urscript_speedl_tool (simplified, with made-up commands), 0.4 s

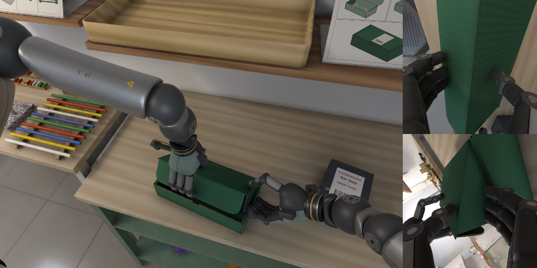R 104 637 346, -73 49 48, 19 82 -54, 41, tips 0 -29 144, 23 30 147, 0 30 146, -23 30 147. L -59 619 397, 5 99 9, 46 -10 88, 61, tips 0 40 145, 23 -41 147, 0 -39 147, -23 -41 147. Base. Camera 763, -4 75 66, 100 6 0

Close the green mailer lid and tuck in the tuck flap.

right: speedl(in_tool([0.020, 0.000, -0.135, 0.08, -0.03, 0.10]), a=5)
right: rq_move(184)
right: set_thumb([0.000, 0.008, 0.002])
right: set_index([0.000, -0.014, 0.000])
right: set_middle([0.000, -0.013, 0.000])
right: set_ring([0.000, -0.013, 0.000])
left: speedl(in_tool([0.001, 0.002, 0.022, -0.43, 0.01, 0.00]), a=5)
left: rq_move(146)
left: set_thumb([0.000, -0.024, -0.002])
left: set_index([0.000, 0.015, 0.000])
left: set_middle([0.000, -0.013, 0.000])
left: set_ring([0.000, 0.015, 0.000])
set_base([0.000, 0.000, 0.000])
